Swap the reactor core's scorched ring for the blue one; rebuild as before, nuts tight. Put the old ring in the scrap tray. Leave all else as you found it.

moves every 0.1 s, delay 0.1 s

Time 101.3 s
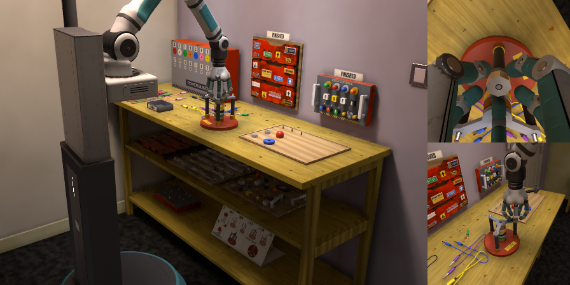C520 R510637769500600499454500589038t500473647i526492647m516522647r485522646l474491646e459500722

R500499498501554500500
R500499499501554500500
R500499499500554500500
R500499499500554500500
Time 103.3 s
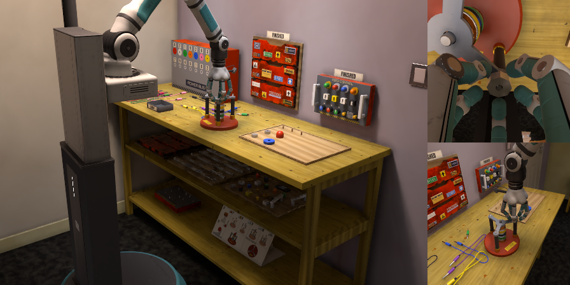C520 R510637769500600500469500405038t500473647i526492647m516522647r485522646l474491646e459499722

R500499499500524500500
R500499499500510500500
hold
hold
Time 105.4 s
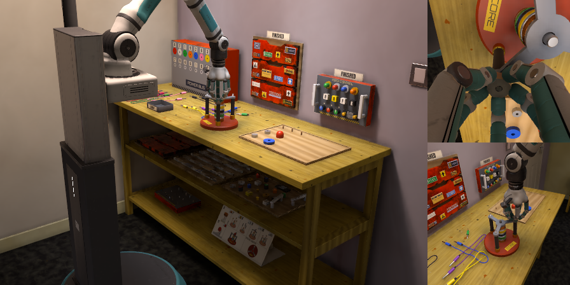C520 R510637769500600500599500484022t500482647i518495647m511516647r488516647l481494647e459499722

R500498499500446500500
R500499499500446500500
R500499499500447500500
R500498499500447500500
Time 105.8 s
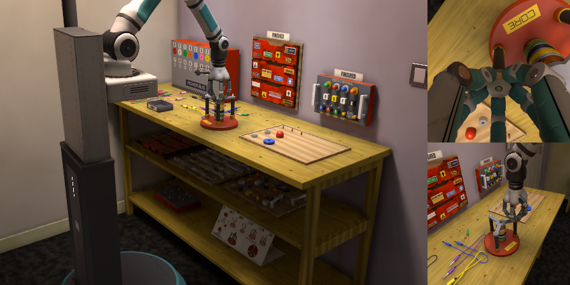C520 R510637769500600500581500559022t500482647i518495647m511516647r488516647l481494647e459499722

R500498499500446500500
R500499499500446500500
R500499499500446500500
R500498499500446500500
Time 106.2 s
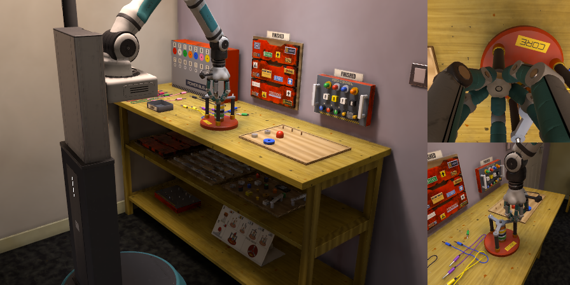C520 R510637769500600500515500599022t500482647i518495647m511516647r488516647l481494647e459500722

R500499500500446500500
R500499500501446500500i483503491r512488491l516504491
R500498500501446500500
R499498499500447500500
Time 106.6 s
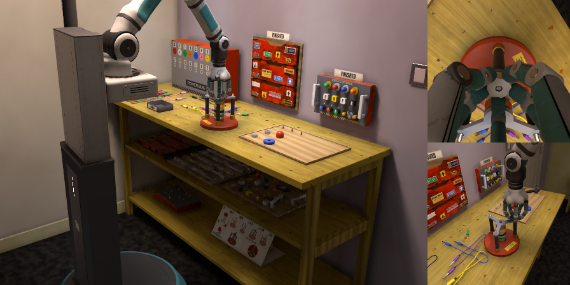C520 R510637769499600500440500580022t500482647i518494647m511515647r488516647l481494647e459500722

R499499499500447499500
R499499499501446500500
R499498499501446500500
R499499499500447500500
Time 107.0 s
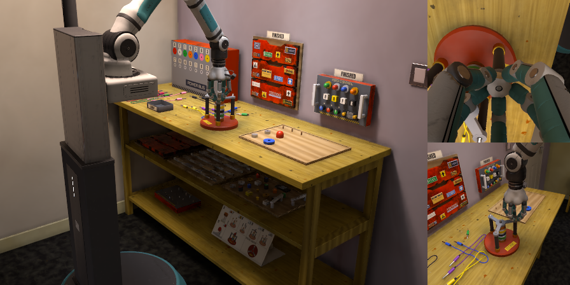C520 R510637769500600500401500514022t500482647i518494647m512515647r489516647l481494647e459499722

R499499499500453500500
R499498499500462500500m490487491l516503491
R499499499500476500500
R499499499500490500500
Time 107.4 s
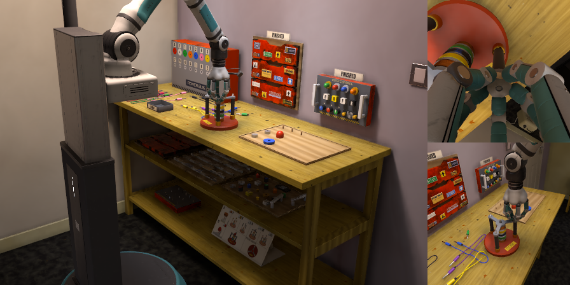C520 R510637769500600499412500453022t500482647i518494647m512515647r489516647l481494647e459499722

hold
R499499499501500500500
hold
hold
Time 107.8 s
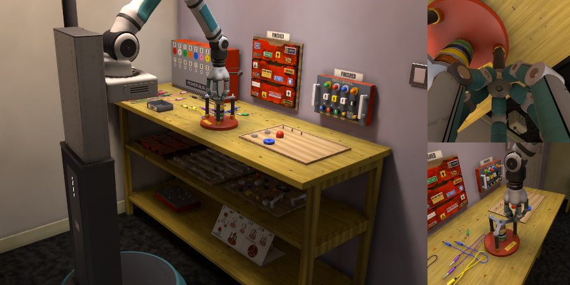C520 R510637769500600500414500449022t500482647i518494647m512515647r489516647l482494647e459499722

R499498499t500512494i484504492m491488492r510489492l514502493
Rt500505498i493502497m496494497r504495497l506501497
Rt500499500i499500500m500500501r500501500l500501500
R499498499500504500500i501500500m500501500l499500500
R499498499500514500500r500501500
R499499499500526500500t500500499i500500499m500501499l499499499
R500499498500539500500t500499499i501500499m500501499r499501499l498499499
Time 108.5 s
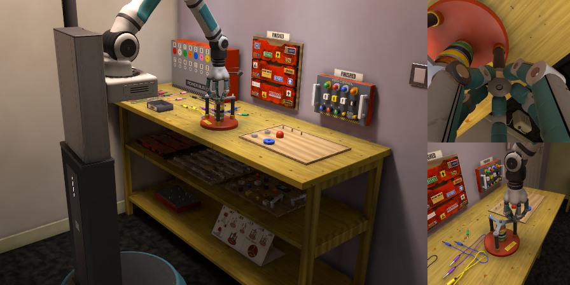C520 R510637769501600500410500456026t500480648i521494648m513517648r488517647l480494647e459499722

R500499498500548500500t500494499i504498499m502504499r496504500l495498500
R500499498501553500500t500491499i506498499m504507499r495505500l494498500
R499499498501554500500t500493499i504498499m503505499r497504500
R500499498500554500500t500498500i502499500m501502500r499502500l498500500
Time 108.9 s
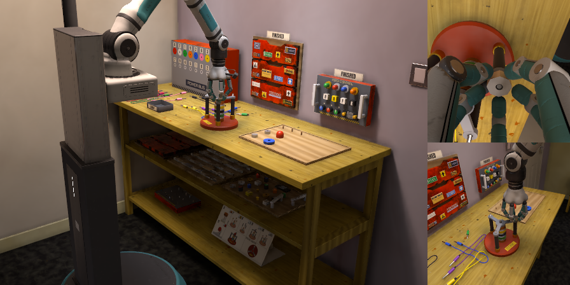C520 R510637769500600500402500520034t500475647i524492647m515520647r485520647l476492646e459499722

R500499499500554500500t500501500
R500499499500553500500
R499499499500553500500
R499499499500554500500
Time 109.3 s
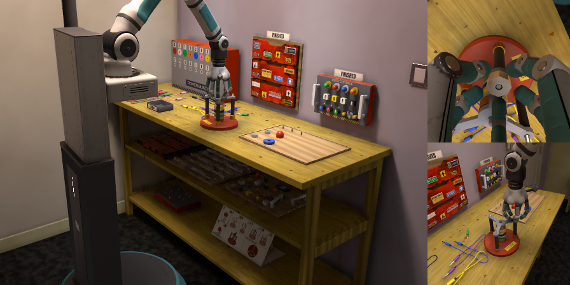C520 R510637769500600500446500584039t500473647i526491647m516522646r484522647l474492646e459499722

R500499498500554500500
R500499498501554500500
R500499498501554500500
R500499499500553500500
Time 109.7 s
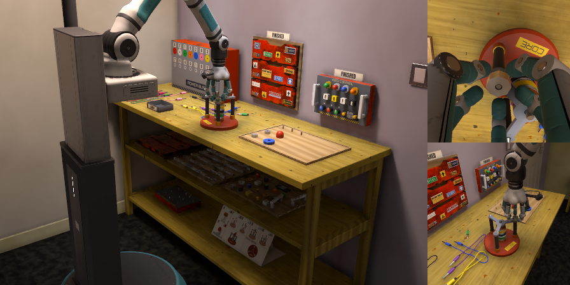C520 R510637769500600500522500598039t500473646i526491647m516522647r484522647l474492646e459499722

R500499499500553500500
R499499499500554500500
R499499498500554500500
R500499498500554500500
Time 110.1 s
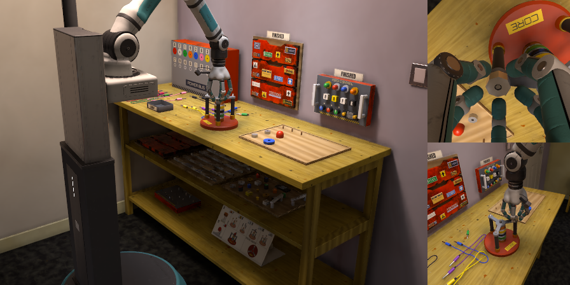C520 R510637769500600500585500553038t500473646i526491647m516522647r484522647l474492646e459499722

R500499498501554500500
R500499499501553500500
R499499499500553500500
R499499499500554500500
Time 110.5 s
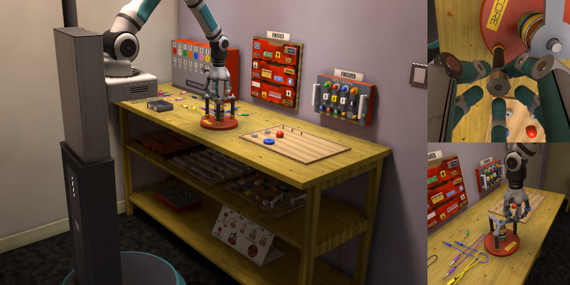C520 R510637769500600500597500478038t500473646i526491647m516522647r484522647l474492646e459499721

R500499498500554500500
R500499498500554500500
R500499499500553500500
R499499499500553500500
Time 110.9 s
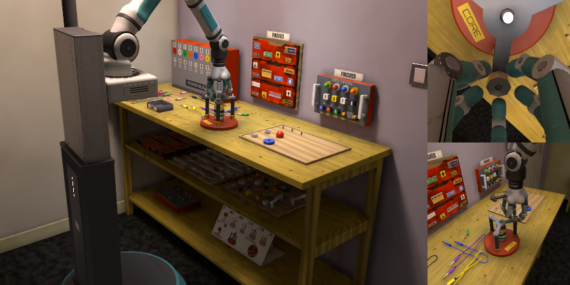C520 R510637769500600500552500415038t500473646i526491647m516522647r484522647l474492646e459499722

R499499499500554499500
R500499498500554499500
R500499498500547500500
R500499498500538500500
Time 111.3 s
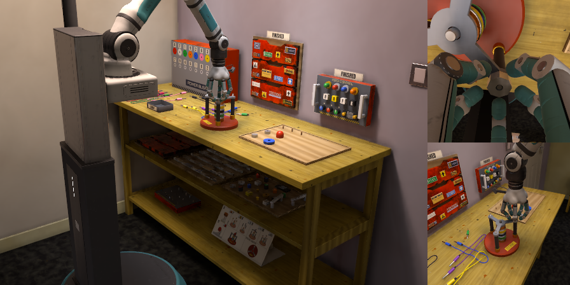C520 R510637769500600500477500403038t500473646i526491647m516522647r484522647l474492646e459499722

R500499499500524500500
hold
R499499499
hold
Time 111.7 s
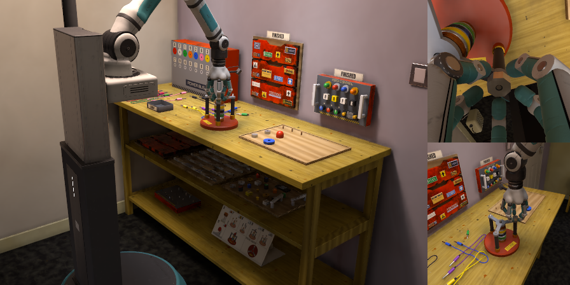C520 R510637769500600500442500418038t500473646i526491647m516522647r484522647l474492646e459499722

Ri499501500r500499500
Rt500504500i495502500m498497500r502496500l504501500
Rt500505500i495502500m497496500r503496500
R500500498t500505500i494502500m497496500r503496500l505501500
Rt500505500i494502500m497496500r503496500l505501500
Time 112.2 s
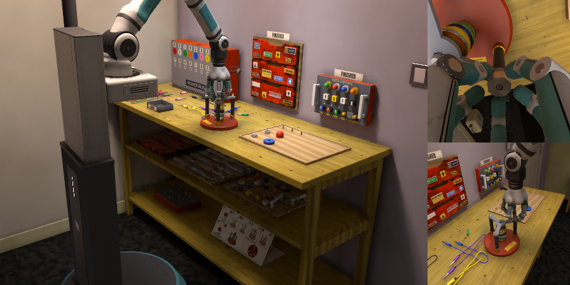C520 R510637769500600500443500418033t500476647i523493647m515520647r486519647l476493646e459499722

R500500498501491500500t500505500i494502500m497496500r503496500l505501500
R499499499501478500500t500505500i498500499m497496500r503495500l505501500
R499499499500465500500t500501499i496501498m499498499r502498499l502501499
R499499499500454500500t500505497i490503495m496493496r506493495l507503496
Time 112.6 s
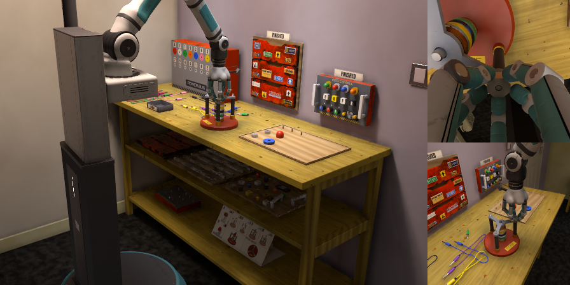C520 R510637769500600500456500410025t500480647i519494648m512517647r488516648l480493647e459499722

R500499499500448500500t500509495i484504492m492489493r509489492l512505493
R500499499500446500500t500511494i482505490m490487491r510487491l514506492
R500499499500446500500
R500498499500446500500
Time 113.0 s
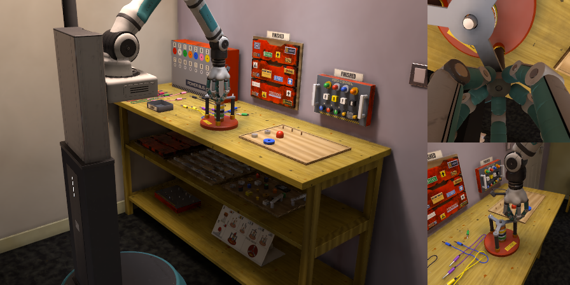C520 R510637769500600500526500403023t500481646i518495647m512516647r489515647l482493646e459499722

R499498498501446500500
R500498498501446500500i483504491
R500498499500447500500
R500498499500447500500
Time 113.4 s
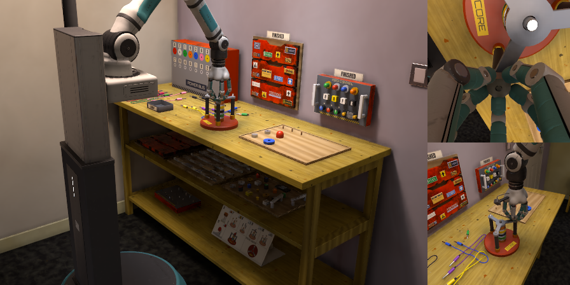C520 R510637769500600500587500451022t500481646i518495647m511516646r488515647l482493646e459499722

R500498499500446500500
R500498499500446500500
R500498499500446500500
R500498499500446500500
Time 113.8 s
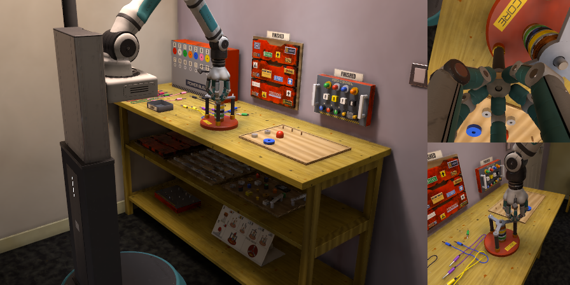C520 R510637769500600500596500527022t500481646i518495647m511516646r488515647l482493646e459499722

R500498499500446500500
R500498499500447500500
R500498499500447500500i483503491m492488492r511488491l513507492
R500498499500446500500
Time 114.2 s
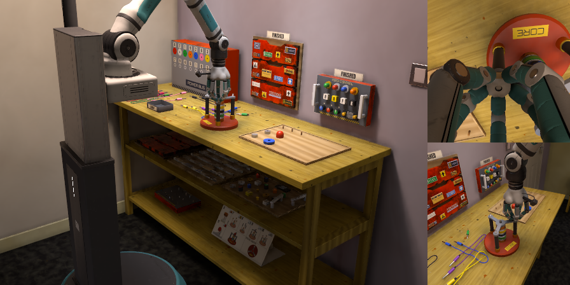C520 R510637769500600500549500587022t500481646i518495647m511516646r488515647l482493646e459499722

R500498499500446500500
R500498499500446500500
R500498499500446500500
R499498499500446500500
